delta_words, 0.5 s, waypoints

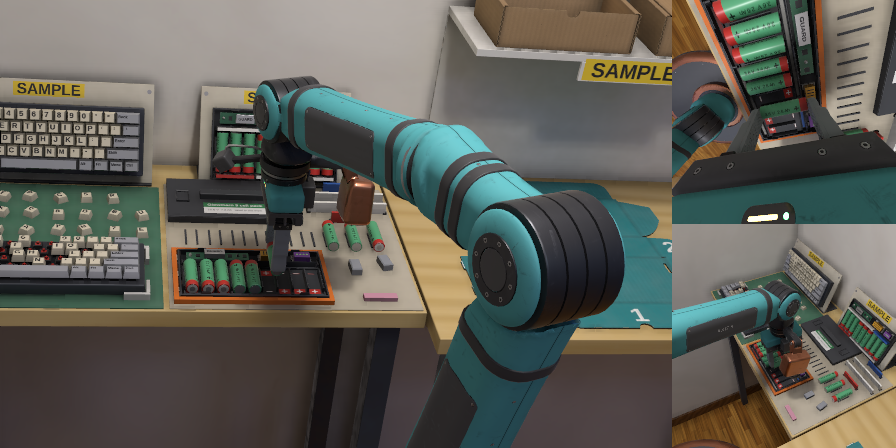R 17 866 1367, 0 100 1, -15 -1 99, 64. Camera 917, 6 51 86, 99 -12 0

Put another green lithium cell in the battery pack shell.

R left 7 down 11 near 15 tipaway 0 close 10
